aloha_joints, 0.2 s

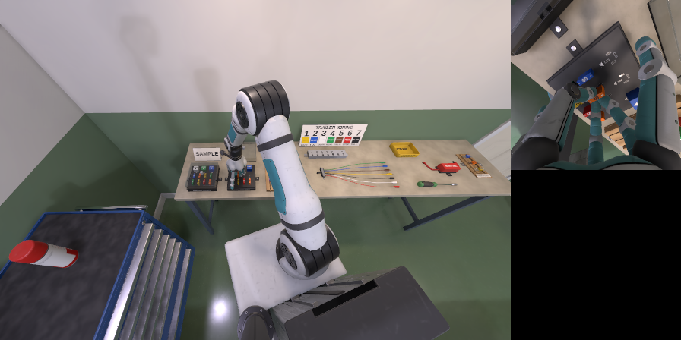R joints -8 41 107 0 32 117, 563 72 920, 0 -1 -100, -32 -95 1, 3, tips 0 -10 145, 89 -29 145, 6 7 146, -5 8 146, -89 -29 145. Torso joints 787. Base. Camera 12 164 1723, 55 -19 -81, -33 -94 0
[-0.142, 0.712, 1.873, -0.008, 0.558, 2.041, 0.02, 0.000, -0.010, 0.145, 0.089, -0.029, 0.145, 0.006, 0.007, 0.146, -0.005, 0.008, 0.146, -0.089, -0.029, 0.145, 0.787, 0.000, 0.000, 0.000]

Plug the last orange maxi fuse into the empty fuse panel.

[-0.141, 0.718, 1.873, -0.010, 0.553, 2.032, 0.18, 0.000, 0.022, 0.118, 0.089, -0.029, 0.145, -0.013, -0.019, 0.120, 0.013, -0.018, 0.120, -0.089, -0.029, 0.145, 0.787, 0.000, 0.000, 0.000]
